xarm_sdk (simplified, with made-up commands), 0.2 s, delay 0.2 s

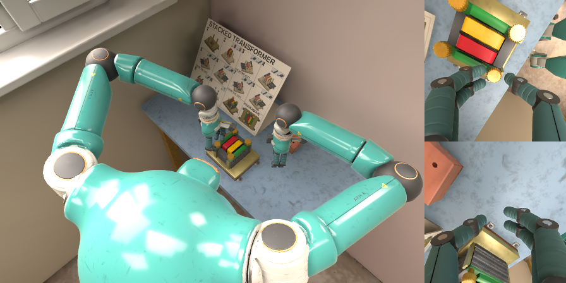R 402 -178 76, -1 0 -100, -94 -34 1, 25, tips 0 -22 145, 12 21 147, -12 20 146. L 365 32 115, 3 -10 -99, -100 3 -3, 27, tips 0 22 146, 12 -22 147, -12 -22 147. Base. Camera -96 -183 916, 48 24 -84, 37 -93 -6
right.set_servo_cartesian([401.8, -177.6, 75.6, 179.5, 0.1, -70.0])
right.set_gripper_position(169)
right.move_thumb(0.0, -21.7, 145.4)
right.move_index(11.5, 20.5, 146.8)
right.move_middle(-11.5, 20.5, 146.3)
left.set_servo_cartesian([365.4, 31.8, 115.0, -178.3, -5.9, -91.8])
left.set_gripper_position(182)
left.move_thumb(0.0, 22.4, 145.7)
left.move_index(11.5, -21.8, 146.9)
left.move_middle(-11.5, -21.6, 146.5)
base.move(0.0, 0.0, 0.0)

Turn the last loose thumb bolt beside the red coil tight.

right.set_servo_cartesian([401.6, -177.5, 75.6, 179.5, 0.1, -70.0])
right.move_thumb(0.0, -21.6, 145.3)
right.move_index(11.5, 20.2, 146.7)
right.move_middle(-11.5, 21.1, 146.4)
left.set_servo_cartesian([366.0, 29.4, 114.6, -183.8, -4.9, -36.3])
left.set_gripper_position(181)
left.move_thumb(0.0, 22.4, 145.8)
left.move_index(11.5, -21.6, 146.8)
left.move_middle(-11.5, -22.1, 146.5)
base.move(0.0, 0.1, 0.0)
